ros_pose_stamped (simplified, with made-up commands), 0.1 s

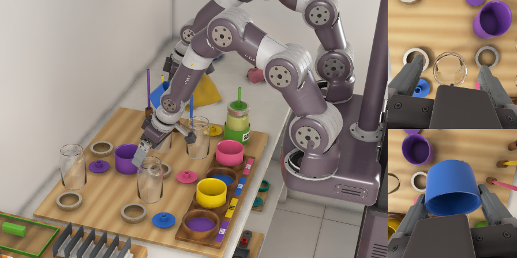R 542 -146 230, 29 6 -95, 26 -96 2, 85. L 527 94 168, 40 -8 -91, -20 -98 0, 94. Base. Camera -24 1515 1211, 24 -81 -53, -96 -29 2
right_pose: {position: {x: 0.5419, y: -0.1461, z: 0.2303}, orientation: {x: -0.980, y: -0.132, z: -0.151, w: 0.012}}
right_gripper: {position: 0.0845}
left_pose: {position: {x: 0.5267, y: 0.0943, z: 0.1677}, orientation: {x: 0.973, y: -0.098, z: 0.208, w: 0.022}}
left_gripper: {position: 0.0940}
base: {forward: 0.0000, left: 0.0000, turn_left: 0.000}

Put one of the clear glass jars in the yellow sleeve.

right_pose: {position: {x: 0.4955, y: -0.1195, z: 0.2249}, orientation: {x: -0.985, y: 0.081, z: -0.125, w: 0.083}}
right_gripper: {position: 0.0785}
left_pose: {position: {x: 0.5731, y: 0.0977, z: 0.1679}, orientation: {x: 0.967, y: -0.087, z: 0.238, w: 0.020}}
base: {forward: -0.0001, left: -0.0001, turn_left: 0.000}
